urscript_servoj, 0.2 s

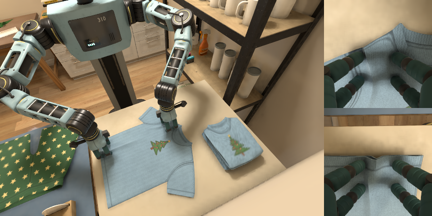R joints 72 37 -87 84 -104 81 52, 517 -171 16, 0 0 -100, -100 6 0, 34, tips 19 -24 131, 19 26 131, -19 26 131, -19 -26 131. L joints 91 26 -114 76 -84 67 46, 536 136 16, 1 0 -100, 100 -6 1, 34, tips 19 24 131, 19 -26 131, -19 -27 131, -19 26 131. Torso joints 653. Base. Camera 896 -22 643, -58 22 -78, 43 90 -7
servoj([1.2639, 0.6375, -1.5206, 1.4731, -1.8099, 1.4155, 0.9085]) # right
rq_move(178) # right
set_thumb([0.019, -0.024, 0.131]) # right
set_index([0.019, 0.026, 0.131]) # right
set_middle([-0.019, 0.026, 0.131]) # right
set_ring([-0.019, -0.026, 0.131]) # right
servoj([1.5812, 0.4473, -1.9903, 1.3314, -1.4603, 1.1648, 0.8001]) # left
rq_move(177) # left
set_thumb([0.019, 0.024, 0.131]) # left
set_index([0.019, -0.026, 0.131]) # left
set_middle([-0.019, -0.027, 0.131]) # left
set_ring([-0.019, 0.026, 0.131]) # left
set_torso([0.653])
set_base([0.000, 0.000, 0.0000])

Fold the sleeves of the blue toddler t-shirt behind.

servoj([1.2594, 0.6344, -1.5233, 1.4654, -1.8115, 1.4109, 0.9060]) # right
rq_move(198) # right
set_thumb([0.019, -0.019, 0.131]) # right
set_index([0.019, 0.021, 0.131]) # right
set_middle([-0.019, 0.021, 0.131]) # right
set_ring([-0.019, -0.021, 0.131]) # right
servoj([1.5765, 0.4435, -1.9914, 1.3242, -1.4593, 1.1643, 0.7965]) # left
rq_move(193) # left
set_thumb([0.019, 0.020, 0.131]) # left
set_index([0.019, -0.022, 0.131]) # left
set_middle([-0.019, -0.023, 0.131]) # left
set_ring([-0.019, 0.022, 0.131]) # left
set_base([0.000, 0.000, -0.0001])
